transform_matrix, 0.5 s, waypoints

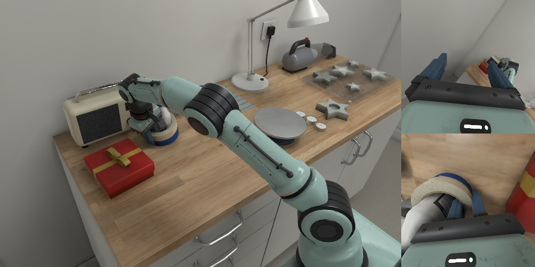R 63 -719 894, -25 -10 -96, 90 33 -27, 22. L 227 69 1233, 56 -81 -14, -74 -57 36, 94. Camera 399 -19 1510, -48 -63 -61, -81 59 3
right matrix: -0.344 0.904 -0.255 0.063 0.939 0.330 -0.098 -0.719 -0.005 -0.273 -0.962 0.894; gripper: 0.022
left matrix: 0.375 -0.735 0.564 0.227 0.097 -0.575 -0.813 0.069 0.922 0.360 -0.144 1.233; gripper: 0.094

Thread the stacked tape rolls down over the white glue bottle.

right matrix: -0.347 0.906 -0.242 0.066 0.938 0.334 -0.094 -0.717 -0.004 -0.260 -0.966 0.894; gripper: 0.037
left matrix: 0.375 -0.735 0.564 0.227 0.096 -0.575 -0.813 0.068 0.922 0.359 -0.145 1.234
